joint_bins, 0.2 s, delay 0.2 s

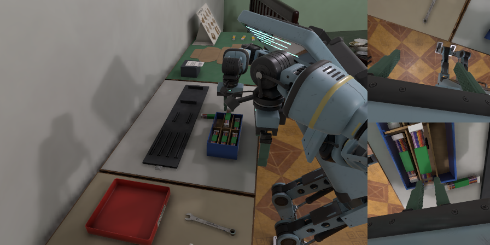R joints 121 48 -78 127 -84 100 -6, 407 -187 112, 0 0 -100, 100 -7 0, 22. L joints 44 121 26 120 136 -102 39, 314 358 330, 0 0 -100, 0 -100 0, 110. Torso joints 314. Base. Camera 392 938 781, 17 -82 -55, -98 -18 -4

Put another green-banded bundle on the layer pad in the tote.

125 128 126 128 124 126 127 87 128 128 128 128 128 128 128 255 128 128 128 128
